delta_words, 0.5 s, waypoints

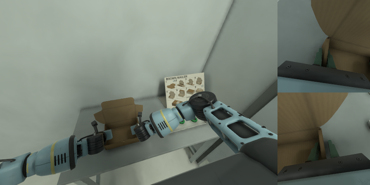R -3 602 394, -10 74 67, 96 -11 26, 30. L -222 593 338, -11 72 68, 97 -7 24, 12. Base. Head -15 37. Camera 627, 0 61 80, 100 0 0

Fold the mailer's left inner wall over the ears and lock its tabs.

R right 2 down 14 away 2 tipaway 2 cw 1 L left 1 down 12 away 3 tipnear 1 tipleft 3 close 3 B500500500 E500500
